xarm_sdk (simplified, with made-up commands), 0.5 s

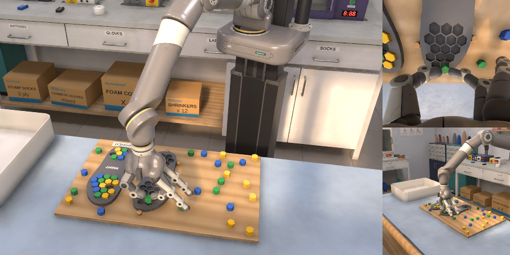R 738 9 53, -2 4 -100, -37 93 5, 12, tips 0 -21 158, 30 115 165, 0 14 161, -30 115 165. Base. Camera 1385 535 862, -71 -42 -56, -52 86 1
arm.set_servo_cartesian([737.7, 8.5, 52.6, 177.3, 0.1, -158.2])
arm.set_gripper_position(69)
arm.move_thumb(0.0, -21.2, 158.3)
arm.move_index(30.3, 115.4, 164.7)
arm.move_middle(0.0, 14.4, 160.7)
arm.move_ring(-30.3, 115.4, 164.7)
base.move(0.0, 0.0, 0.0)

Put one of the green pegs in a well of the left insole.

arm.set_servo_cartesian([737.7, 8.4, 42.9, 177.3, 0.1, -158.2])
arm.set_gripper_position(0)
arm.move_thumb(0.0, -19.8, 157.5)
arm.move_index(30.3, 115.2, 164.8)
arm.move_middle(0.0, 11.0, 159.0)
arm.move_ring(-30.3, 115.3, 164.8)
base.move(0.1, 0.0, 0.0)
